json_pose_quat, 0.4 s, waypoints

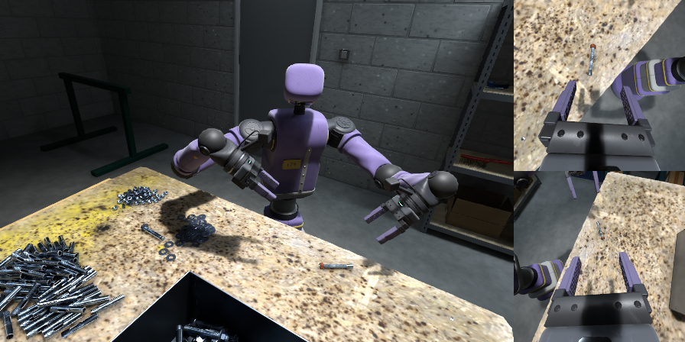R 380 -178 207, 35 74 -57, 92 -38 7, 58. L 453 76 114, -12 -69 -72, -98 17 0, 68. Camera 932 -353 560, -86 21 -47, 22 97 4
{"right": {"position": [0.380, -0.178, 0.207], "rotation": [0.232, -0.728, -0.507, -0.399], "gripper": 0.058}, "left": {"position": [0.453, 0.076, 0.114], "rotation": [0.289, 0.595, -0.710, 0.242], "gripper": 0.068}}

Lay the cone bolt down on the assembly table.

{"done": true}
